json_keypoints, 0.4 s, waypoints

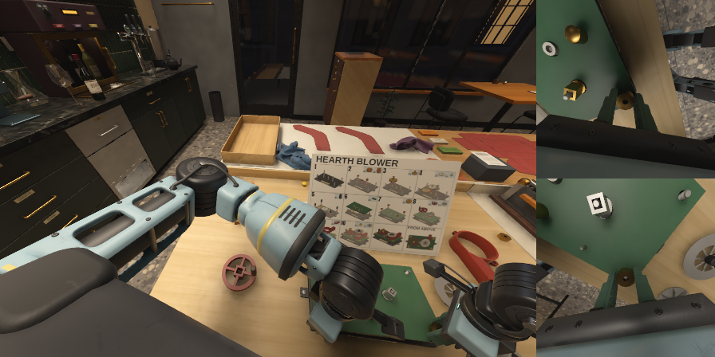R 385 -281 68, 0 0 -100, 87 -49 0, 27. L 322 -51 67, 0 -1 -100, -93 37 0, 27. Base. Camera 184 30 561, 71 27 -65, 36 -93 0
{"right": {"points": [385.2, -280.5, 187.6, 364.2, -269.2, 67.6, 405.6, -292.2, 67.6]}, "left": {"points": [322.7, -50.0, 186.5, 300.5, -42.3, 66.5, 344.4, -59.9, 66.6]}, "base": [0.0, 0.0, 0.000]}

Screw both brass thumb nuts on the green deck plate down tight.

{"right": {"points": [384.5, -280.1, 188.5, 381.6, -262.7, 68.4, 387.7, -299.5, 68.7]}, "left": {"points": [323.1, -46.9, 187.4, 318.6, -28.8, 67.4, 329.1, -64.6, 67.4]}, "base": [0.3, -0.3, 0.000]}
